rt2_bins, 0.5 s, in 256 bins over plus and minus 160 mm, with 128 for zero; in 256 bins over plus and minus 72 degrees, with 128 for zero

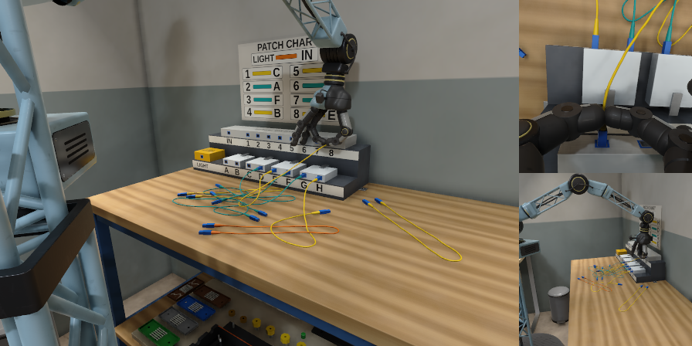R 550 -667 148, -2 13 -99, 75 65 7, 0, tips 0 -12 159, 30 94 176, 0 7 161, -30 95 177. Base. Camera -365 -271 347, 94 -19 -28, -21 -98 -4

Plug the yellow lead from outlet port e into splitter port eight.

0 124 137 138 128 128 129 249 128 110 138 128 151 114 128 157 145 128 147 117 128 128 128
